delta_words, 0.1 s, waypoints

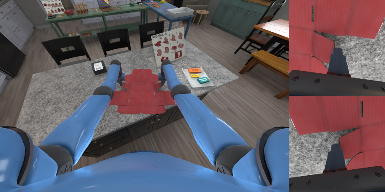R 172 688 621, 1 100 1, -100 1 0, 0. L -221 687 621, -1 100 1, -100 -1 0, 0. Base. Head 0 55. Camera 1758, 0 82 57, 100 0 0

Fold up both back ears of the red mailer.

R left 8 up 3 tipleft 1 open 1 L right 8 up 2 tipright 1 B500500500 E502499
